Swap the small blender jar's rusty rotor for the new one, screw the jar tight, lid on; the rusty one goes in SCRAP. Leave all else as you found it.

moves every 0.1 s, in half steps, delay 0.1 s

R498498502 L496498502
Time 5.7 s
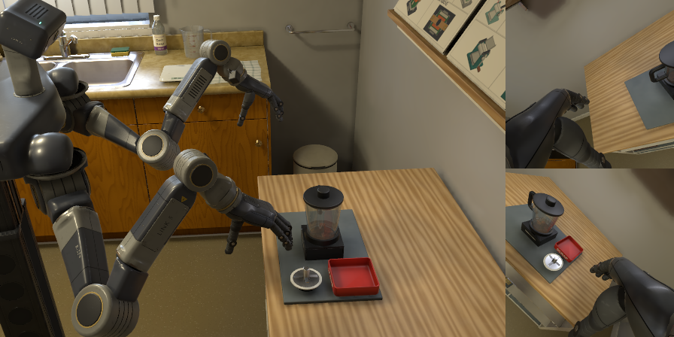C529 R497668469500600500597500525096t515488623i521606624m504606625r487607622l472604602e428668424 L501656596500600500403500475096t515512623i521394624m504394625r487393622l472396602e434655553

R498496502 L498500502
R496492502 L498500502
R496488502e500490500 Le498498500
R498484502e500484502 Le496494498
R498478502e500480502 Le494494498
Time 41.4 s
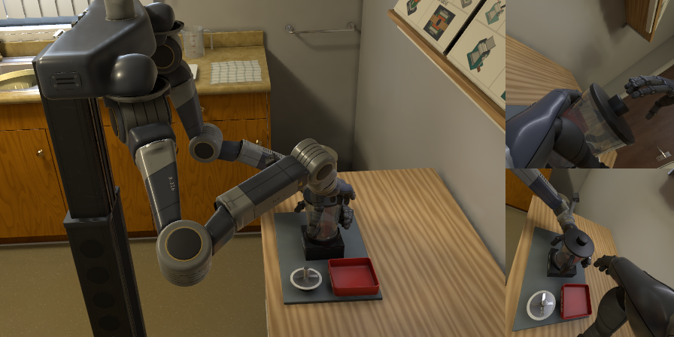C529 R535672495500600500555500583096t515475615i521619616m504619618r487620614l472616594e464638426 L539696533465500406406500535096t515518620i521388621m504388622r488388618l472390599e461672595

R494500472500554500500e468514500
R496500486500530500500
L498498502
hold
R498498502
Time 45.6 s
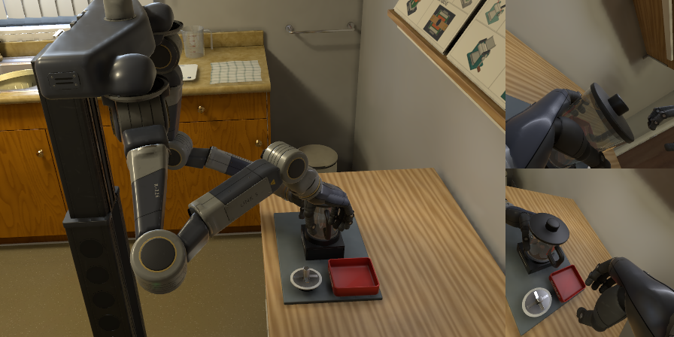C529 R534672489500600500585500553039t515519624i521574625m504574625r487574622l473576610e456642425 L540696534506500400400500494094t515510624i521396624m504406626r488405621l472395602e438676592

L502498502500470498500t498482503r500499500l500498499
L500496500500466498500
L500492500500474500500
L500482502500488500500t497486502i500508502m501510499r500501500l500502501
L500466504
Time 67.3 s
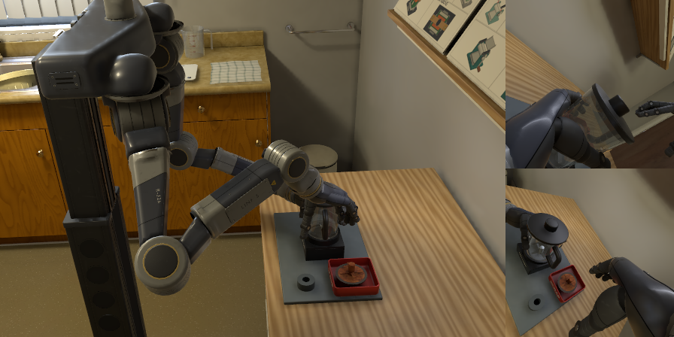C529 R535672489500600500585500553096t515490624i522603625m504604625r487604621l472602603e456647430 L540696534492495400400500508091t516508624i521398625m504407626r488406621l471395602e447675591

L500500502500540500500
L500498502500534500500
L498498502500520500500
hold
hold
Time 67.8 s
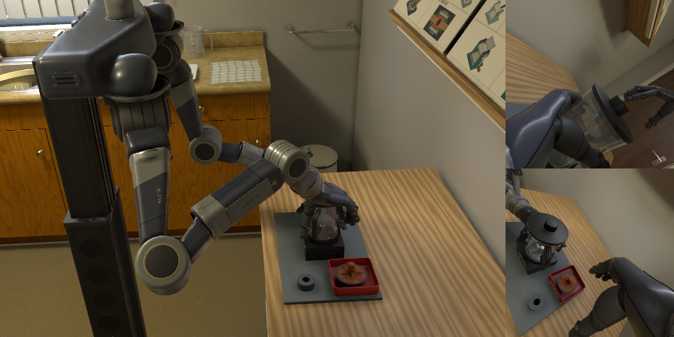C529 R535672489500600500585500553096t515490624i522603625m504604625r487604621l472602603e456647430 L539696534465495407406500535094t514511623i521398625m503407626r487405621l471395602e461672593

Rt500497499i500503499m500503500r500503500l500503498 L498500504t500488503i500506502m501507500r500501500
Rt500489495i500511494m500512495r500512495l500508494 Lt500496501i500502501m500502500
Rt501485492i500515492m500512494r500510495l500513490 Lt500501500i500500501m500499500r500499500l500499499
R498498506500498500500t500488493i500512492m500511493r500509495 Lt500503499i499500500m500498500r500497500l500498498
R500494518500488500500t499494496i499505496r500506496l500506496 Lt500504499i500499500m500497500r500495500l500496497
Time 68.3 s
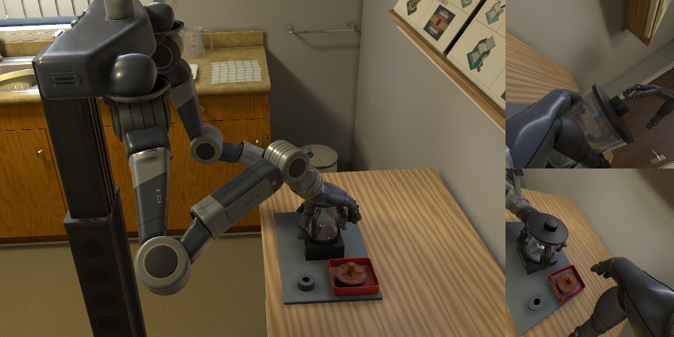C529 R535672489500600500585500553096t515481620i521610622m504613621r487613618l472610598e456647430 L540696534465495407406500535096t514511623i521395624m504406626r487405621l471395602e461672593

R502492534500474500500t500498498i500504496 Lt500504498i500499500m500496500r500495500l500495497
R504494560500450500500i500502498 Lt500512494i500491495m500483496r500484496l500490493
R507496586500428500500 L498498506t500516489i499488492m500483494r500480492l499488490
R509498602500416500500 L502500516t501516487i499487490l500492493
R511500606500412498500e612466545 L508500528t501505496i500490492m500490495l500497497e514494514
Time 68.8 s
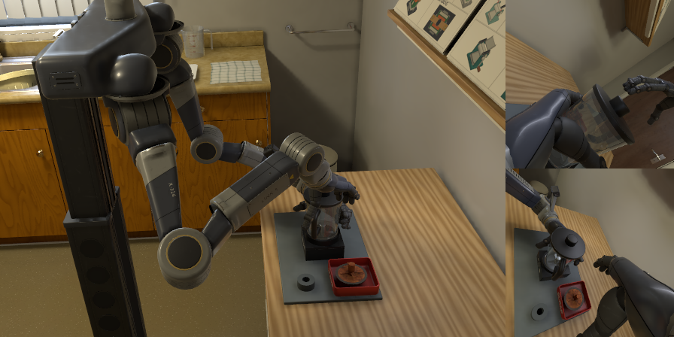C529 R537671505499600500552501585096t516475615i521618616m504619617r487619614l472616594e475642433 L540696535464495407407500536096t514527615i521383619m503389622r487385616l471383592e462672593

R511498608502410498500e614464563 L512500538t500497502i501499498l501502502
R509498606502410500500e611464583 L512498546500498500500i501503502m501495497r500499500
R507502594502410500500e601464599 L508494558502492500500t500497502
R505506578500408498500e585464607 L501490570502488500500t500498501
R500516546500404498500e567466604 L497484584502482498500t500498501
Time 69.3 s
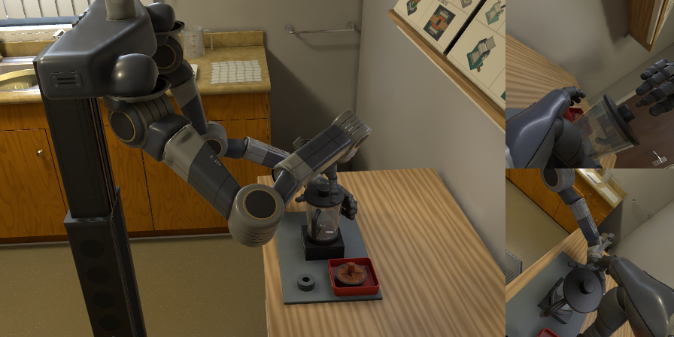C529 R541672532499600500469500595096t516475615i521618616m504619617r487619614l472615594e503631456 L543696548469496405405499531096t515527615i521381616m504381617r487380614l472384593e462672597

R498524516502402500500e551468598 L497482594504478498500
R498528502502400500500e539470598 L497482592504478498500
R498528498500400498500e533468602 L497484584504478498500
R498528498500404498500e521470596 L498488564502484500500
R498526498500410500500e511474590 L498490544500490500500
